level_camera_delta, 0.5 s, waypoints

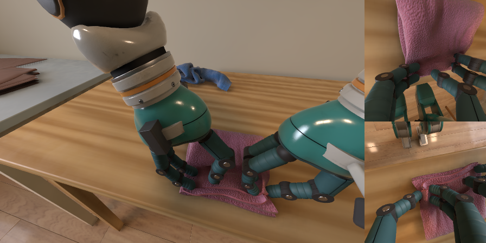R 129 203 92, -17 98 8, -91 -19 37, 12, tips 0 -14 145, 12 14 146, -12 15 146. L 30 195 104, 39 92 -11, 89 -40 -23, 20, tips 0 19 145, 12 -18 147, -12 -18 147. Base. Head 14 39. Camera 230, 0 63 78, 100 0 0

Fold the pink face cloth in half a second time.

R495500501499500499488t500509496i500493498m500493498 L500501500500500500502t500500500i500498501m500498501 B500500500 E500500
